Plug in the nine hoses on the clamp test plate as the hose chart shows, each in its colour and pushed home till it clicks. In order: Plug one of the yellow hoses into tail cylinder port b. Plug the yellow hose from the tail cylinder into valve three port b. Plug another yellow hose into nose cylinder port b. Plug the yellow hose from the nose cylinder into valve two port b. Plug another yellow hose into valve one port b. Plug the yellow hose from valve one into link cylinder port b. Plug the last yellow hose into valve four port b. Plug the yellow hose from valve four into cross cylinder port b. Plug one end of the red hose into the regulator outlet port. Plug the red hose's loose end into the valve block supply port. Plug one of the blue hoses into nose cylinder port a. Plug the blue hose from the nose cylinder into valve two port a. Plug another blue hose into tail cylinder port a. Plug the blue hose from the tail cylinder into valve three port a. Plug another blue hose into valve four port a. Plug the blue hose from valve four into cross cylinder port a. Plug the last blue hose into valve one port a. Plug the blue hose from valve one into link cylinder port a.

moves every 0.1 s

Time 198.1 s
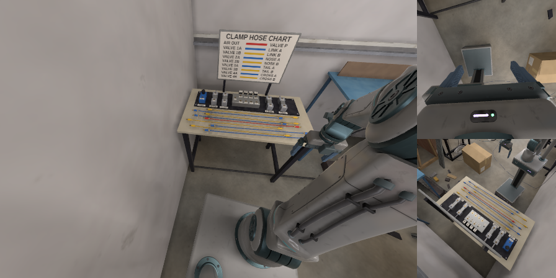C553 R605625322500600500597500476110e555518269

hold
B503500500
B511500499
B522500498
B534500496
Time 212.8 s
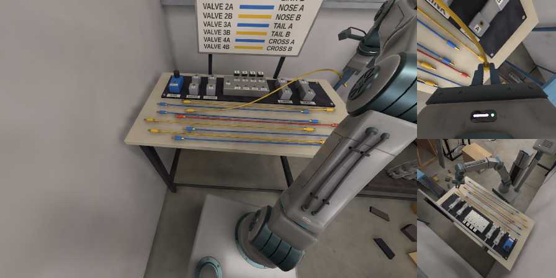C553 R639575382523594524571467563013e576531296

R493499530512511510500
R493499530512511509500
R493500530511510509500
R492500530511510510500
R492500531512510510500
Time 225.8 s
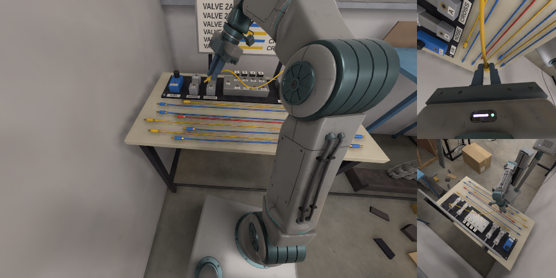C553 R506565376459591493554518418013e544525295

R518449499513494492500
R520449499513494492500
R524452502513493491500
R528456505513493491500
R533464509514493490500
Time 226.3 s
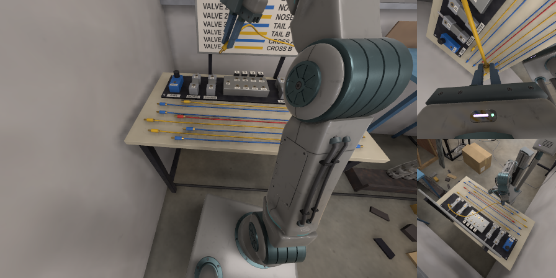C553 R519539377474596512567527431013e544524292

R538471513514493490500
R543481518513492490500
R546490523512492489500
R547497527512492489500
R546502531511492489500
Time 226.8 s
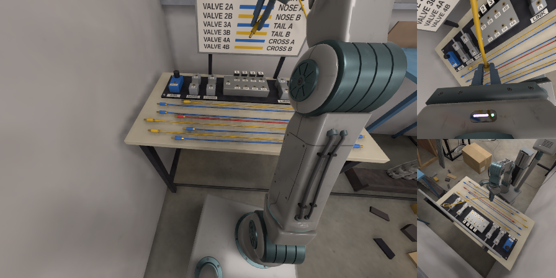C553 R541532387488595530581527447013e548526296

R543507535511492490500
R538513539510492490500
R531520540511493490500
R524527542511493490500
R517533539511493491500
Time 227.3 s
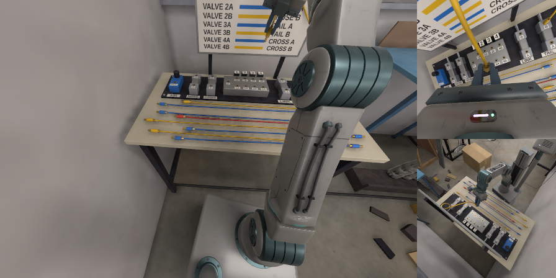C553 R561542409501588548593518466013e552529302

R511539537510493492500
R507544532510493492500
R503547528511493492500
R501549524511494493500
R501550521510494493500
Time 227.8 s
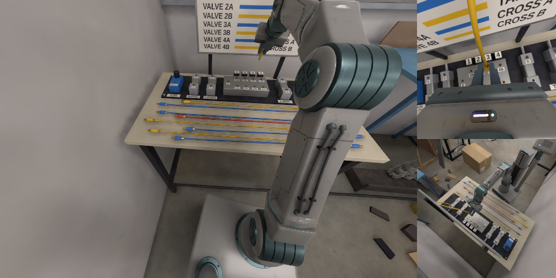C553 R564567425506577564598508481013e553528301

R501550517510494493500
R500548513509494493500
R499536506507495495500
R499524502505497497500
R499512500
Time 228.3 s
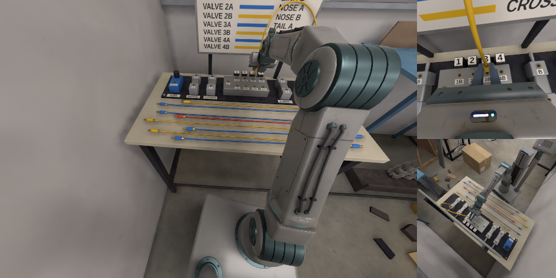C553 R565586430507567574600500490013e553529301

R499507500501499499500
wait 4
R500500500
hold
hold
R499505500
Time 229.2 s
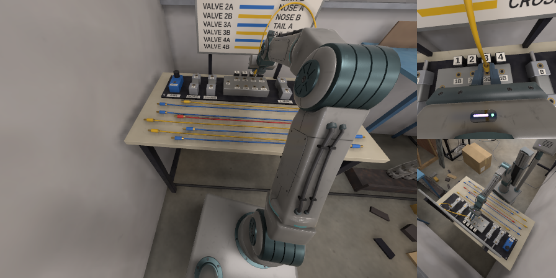C553 R564587430507567574600500491013e553529301

R499510500
R499511500
R500509500
R500508500
R500507500
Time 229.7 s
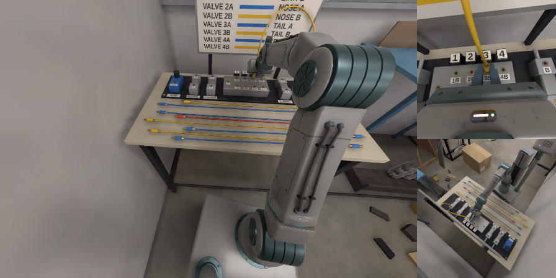C553 R564592430507567574600500491013e553529302

R500505500
hold
hold
R500508501
R500513501
